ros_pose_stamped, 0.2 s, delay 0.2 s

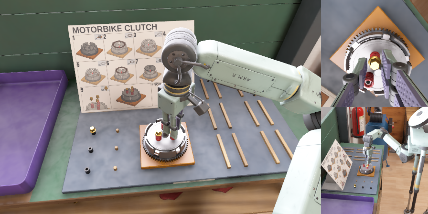R 595 105 118, 0 0 -100, -71 71 0, 21. Camera 225 178 590, 69 -7 -72, -10 -100 0
pose: {position: {x: 0.5953, y: 0.1050, z: 0.1181}, orientation: {x: 0.383, y: -0.924, z: -0.001, w: 0.000}}
gripper: {position: 0.0214}

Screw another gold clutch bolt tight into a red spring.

pose: {position: {x: 0.5953, y: 0.1049, z: 0.1179}, orientation: {x: 0.255, y: -0.967, z: -0.001, w: 0.000}}
gripper: {position: 0.0005}
